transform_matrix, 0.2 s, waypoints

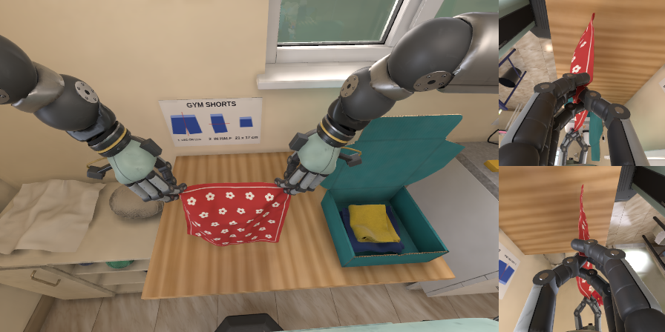R 407 -110 345, 1 38 -92, -100 0 -1, 0, tips 0 -2 144, 23 -5 144, 0 11 149, -23 -5 144. L 406 149 345, 0 -38 -93, 100 2 -1, 0, tips 0 2 144, 23 1 144, 0 -12 150, -23 3 144. Base. Camera 133 -5 719, 66 -4 -75, -6 -100 0
right matrix: 0.007 -1.000 0.005 0.407 -0.925 -0.005 0.380 -0.110 -0.380 -0.007 -0.925 0.345; gripper: 0.000; thumb: 0.000 -0.002 0.144; index: 0.023 -0.005 0.144; middle: 0.000 0.011 0.149; ring: -0.023 -0.005 0.144
left matrix: -0.025 1.000 -0.003 0.406 0.927 0.022 -0.375 0.149 -0.375 -0.012 -0.927 0.345; gripper: 0.000; thumb: 0.000 0.002 0.144; index: 0.023 0.001 0.144; middle: 0.000 -0.012 0.150; ring: -0.023 0.003 0.144
base: 0.000 0.000 0.000

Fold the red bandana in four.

right matrix: 0.007 -1.000 0.005 0.406 -0.925 -0.005 0.380 -0.110 -0.380 -0.007 -0.925 0.345; thumb: 0.000 0.006 0.139; middle: 0.000 -0.003 0.143; ring: -0.023 -0.006 0.144
left matrix: -0.025 1.000 -0.003 0.406 0.927 0.022 -0.376 0.149 -0.375 -0.012 -0.927 0.345; thumb: 0.000 -0.006 0.140; index: 0.023 0.002 0.144; middle: 0.000 0.004 0.144
